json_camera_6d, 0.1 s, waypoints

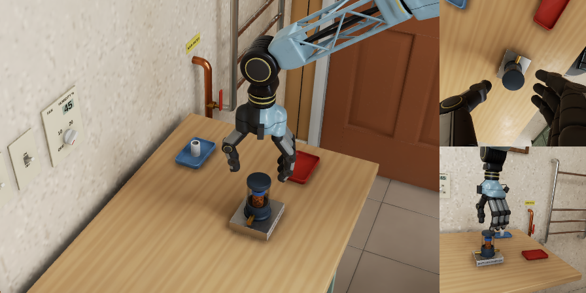R 92 42 1434, 0 80 61, 100 4 -6, 87, tips 0 -56 176, 30 54 178, 0 54 178, -30 54 178. Camera 1083, 0 -79 -61
{"arm": {"position": [0.092, 0.042, 1.434], "rotation": [0.068, -0.605, 0.793, 0.998, 0.037, -0.057], "gripper": 0.087, "thumb": [0.000, -0.056, 0.176], "index": [0.030, 0.054, 0.178], "middle": [0.000, 0.054, 0.178], "ring": [-0.030, 0.054, 0.178]}}

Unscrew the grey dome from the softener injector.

{"arm": {"position": [0.090, 0.044, 1.434], "rotation": [0.092, -0.604, 0.792, 0.996, 0.053, -0.075], "gripper": 0.087, "thumb": [0.000, -0.056, 0.176], "index": [0.030, 0.054, 0.178], "middle": [0.000, 0.054, 0.178], "ring": [-0.030, 0.054, 0.178]}}
